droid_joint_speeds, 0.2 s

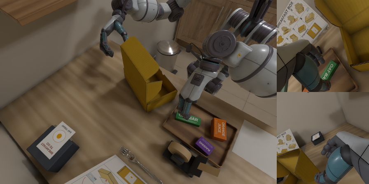R joints 33 22 -3 107 64 -60 32, 710 -138 936, 4 87 -49, 100 -4 0, 62, tips 22 18 154, 30 100 155, 6 100 155. L joints 48 43 -45 126 10 -107 60, 583 240 860, -9 25 -97, -95 -32 1, 57, tips 21 -20 153, 30 -96 155, 6 -97 154. Torso joints 489. Base. Camera 901 369 1381, -28 -48 -84, -86 50 0

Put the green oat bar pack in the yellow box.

[0.00, 0.00, 0.00, 0.00, 0.00, 0.00, 0.00, 0.48, 0.000, 0.000, 0.000, 0.000, 0.000, 0.000, 0.000, 0.000, 0.000, 0.05, -0.15, 0.05, -0.18, -0.09, -0.39, 0.32, 0.52, 0.000, 0.000, 0.000, 0.000, 0.000, 0.000, 0.000, 0.000, 0.000, 0.001, 0.000, 0.000, 0.00]
